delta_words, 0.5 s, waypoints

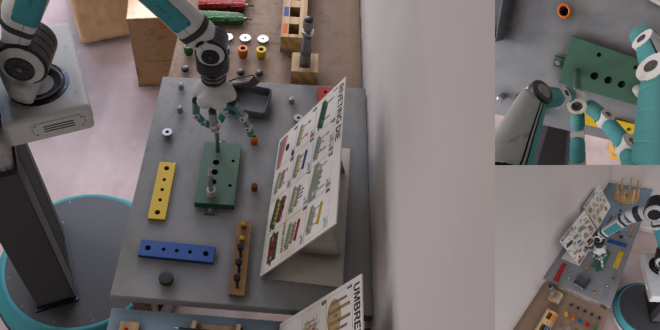R -83 1209 1091, 0 100 0, -65 0 -76, 17, tips 0 -17 146, 89 -29 145, 10 13 147, -10 14 146, -89 -29 145. Base. Camera 1346, 0 79 62, 100 0 0

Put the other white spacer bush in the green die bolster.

R down 20 close 14t500513493i500500500m493489493r507491494l500500500
